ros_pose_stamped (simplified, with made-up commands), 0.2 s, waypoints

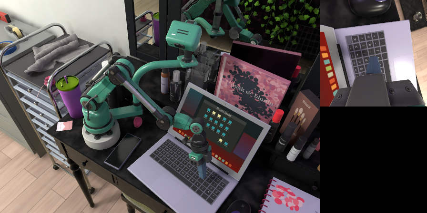R 294 310 54, 42 4 -91, 52 -83 21, 0. Camera 677 67 807, -68 18 -71, 25 97 0
pose: {position: {x: 0.2941, y: 0.3102, z: 0.0538}, orientation: {x: 0.932, y: 0.291, z: 0.211, w: 0.045}}
gripper: {position: 0.0000}

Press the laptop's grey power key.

pose: {position: {x: 0.3175, y: 0.3796, z: 0.0478}, orientation: {x: 0.924, y: 0.217, z: 0.198, w: -0.246}}
gripper: {position: 0.0001}
